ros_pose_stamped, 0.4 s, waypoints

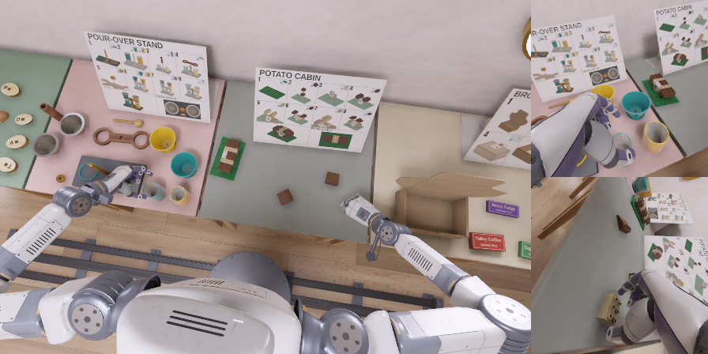R 426 -359 828, 41 -15 -90, 34 94 0, 38, tips 15 10 124, 16 82 125, 6 44 74, -10 40 66, -21 39 60. L 372 352 951, 0 -49 -87, -100 1 0, 39, tips 15 -10 124, 15 -85 125, 6 -43 74, -10 -40 66, -22 -39 59. Base. Camera 198 -68 1904, 26 4 -96, 15 -99 0
right_pose: {position: {x: 0.4262, y: -0.3589, z: 0.8278}, orientation: {x: 0.170, y: 0.960, z: -0.038, w: 0.220}}
right_gripper: {position: 0.0378}
right_thumb: {thumb_x: 0.0152, thumb_y: 0.0102, thumb_z: 0.1242}
right_index: {index_x: 0.0156, index_y: 0.0823, index_z: 0.1252}
right_middle: {middle_x: 0.0063, middle_y: 0.0438, middle_z: 0.0738}
right_ring: {ring_x: -0.0096, ring_y: 0.0399, ring_z: 0.0659}
right_little: {little_x: -0.0208, little_y: 0.0388, little_z: 0.0595}
left_pose: {position: {x: 0.3718, y: 0.3525, z: 0.9513}, orientation: {x: 0.682, y: -0.686, z: 0.179, w: 0.181}}
left_gripper: {position: 0.0394}
left_thumb: {thumb_x: 0.0148, thumb_y: -0.0096, thumb_z: 0.1243}
left_index: {index_x: 0.0147, index_y: -0.0845, index_z: 0.1253}
left_middle: {middle_x: 0.0063, middle_y: -0.0434, middle_z: 0.0740}
left_ring: {ring_x: -0.0102, ring_y: -0.0404, ring_z: 0.0656}
left_little: {little_x: -0.0217, little_y: -0.0395, little_z: 0.0592}
base: {forward: 0.0000, left: 0.0000, turn_left: 0.000}

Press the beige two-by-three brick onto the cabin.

right_pose: {position: {x: 0.4260, y: -0.3592, z: 0.8279}, orientation: {x: 0.169, y: 0.960, z: -0.036, w: 0.221}}
right_gripper: {position: 0.0394}
right_thumb: {thumb_x: 0.0152, thumb_y: 0.0103, thumb_z: 0.1241}
right_index: {index_x: 0.0155, index_y: 0.0841, index_z: 0.1251}
right_middle: {middle_x: 0.0063, middle_y: 0.0438, middle_z: 0.0739}
right_little: {little_x: -0.0204, little_y: 0.0388, little_z: 0.0597}
left_pose: {position: {x: 0.3711, y: 0.3523, z: 0.9517}, orientation: {x: 0.682, y: -0.686, z: 0.180, w: 0.181}}
left_gripper: {position: 0.0397}
left_index: {index_x: 0.0147, index_y: -0.0846, index_z: 0.1253}
left_middle: {middle_x: 0.0063, middle_y: -0.0434, middle_z: 0.0741}
left_little: {little_x: -0.0214, little_y: -0.0395, little_z: 0.0586}
base: {forward: 0.0000, left: -0.0001, turn_left: 0.000}
